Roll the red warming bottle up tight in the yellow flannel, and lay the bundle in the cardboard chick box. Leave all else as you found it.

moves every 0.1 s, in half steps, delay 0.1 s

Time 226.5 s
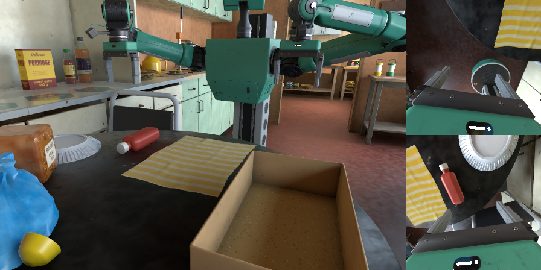C518 R437526464500600500414500550110e415485557 L577526448500600501413499550110e665486471

B540551495
B537547496
B533542496
B529536497
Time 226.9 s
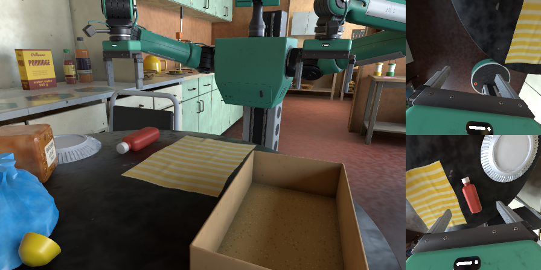C518 R446526441500600500414500551110e424485534 L585526423500600501414499551110e674486444

B523529497
B517522498
B511513499
hold
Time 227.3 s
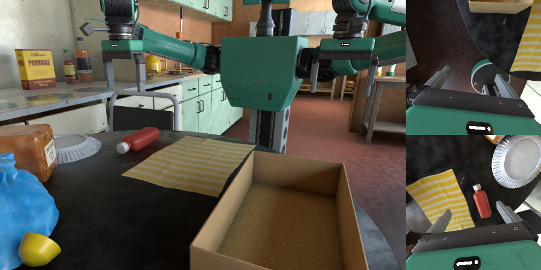C518 R449527429500600500415500552110e430485520 L589526410500600501415499552110e678485428

hold
hold
hold
hold
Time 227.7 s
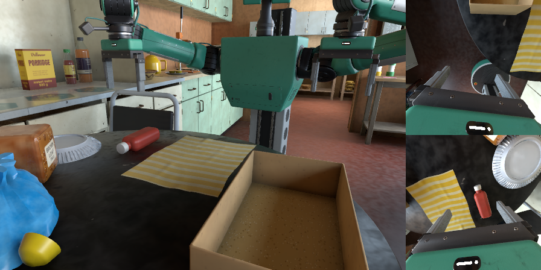C518 R449526428500600500415500552110e430485518 L589526409500600500415499552110e679485426

hold
hold
R500500506 L497498505
R500510515500498500500 L492502510500506500500
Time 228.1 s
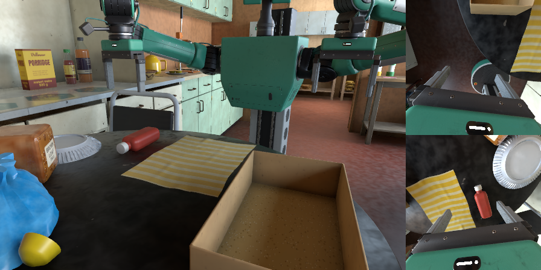C518 R450526427500600500415500552110e430485518 L589526408500600501415499552110e679486426

R501526527500494500500 L484508517500514500500
R502544545500490500500 L472514526500524500500
R503560557500488500496 L462518535498530501500
R502572562500488500500 L455520541498534501500
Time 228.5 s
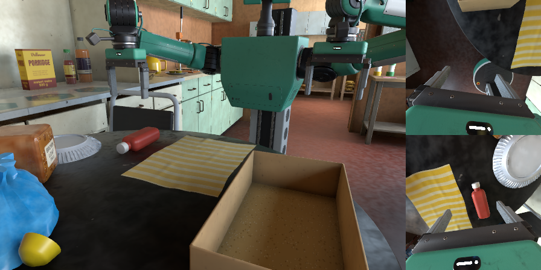C518 R450532433500600500413500549110e427488523 L586528411500600501420499560110e676485425

R501578560500490500496 L455522543500536500500
R502578553499490498500 L455524541500538500500e457484478
R502572547499490498500 L455524541500538500500
R501554535500492500500 L455524541500536500500
